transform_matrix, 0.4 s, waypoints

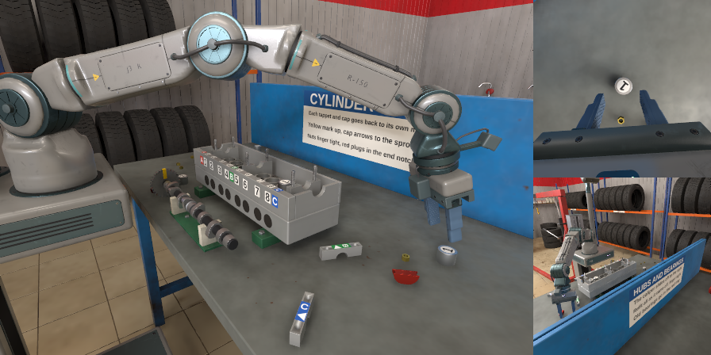R 634 -518 877, 25 -15 -96, -51 -86 0, 52. Base. Camera 84 -740 1156, 53 78 -34, 82 -57 -1
matrix: 0.824 -0.508 0.250 0.634 -0.487 -0.861 -0.145 -0.518 0.289 -0.002 -0.957 0.877; gripper: 0.052
base: 0.000 0.000 0.000

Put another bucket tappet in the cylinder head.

matrix: 0.830 -0.493 0.261 0.640 -0.470 -0.870 -0.149 -0.526 0.301 0.000 -0.954 0.862
